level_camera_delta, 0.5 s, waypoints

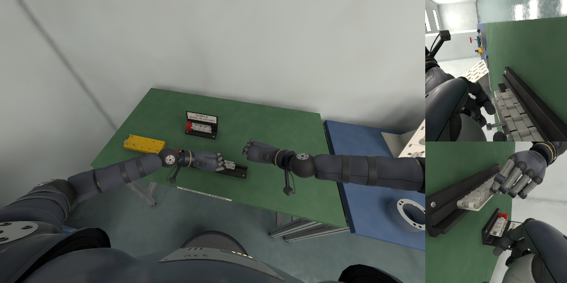R 167 546 359, 3 64 77, -100 0 4, 25, tips 15 19 124, 15 74 125, 7 44 74, -10 40 66, -22 39 59. L 23 591 340, 49 58 65, -83 8 56, 14, tips 17 -26 106, 17 -68 108, 7 -44 73, -10 -41 63, -22 -40 58. Base. Head 7 54. Camera 651, 0 81 59, 100 0 0

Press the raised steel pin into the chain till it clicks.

R517499497t500500500i500501500m500500499r500500500l500500500 L498493498500500500499t500501500i500500500m500500502r500501502l500501502 B500500500
